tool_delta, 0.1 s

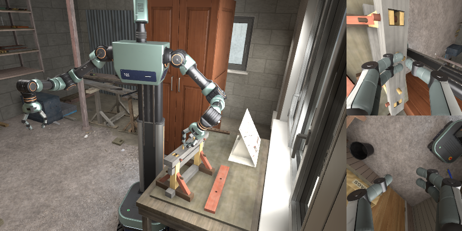R -762 586 1143, 0 100 0, 87 0 49, 45, tips 0 -31 146, 12 30 147, -12 30 147. L 83 610 1044, -47 81 34, -66 -58 48, 3, tips 0 11 145, 12 -10 147, -12 -9 147. Base. Camera 915, 1 40 92, 100 -3 0

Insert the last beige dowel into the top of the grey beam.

R500500500500500500501t500500500i500500500m500500500 L501495508500500500501t500500500i500500500m500500500 B500500500
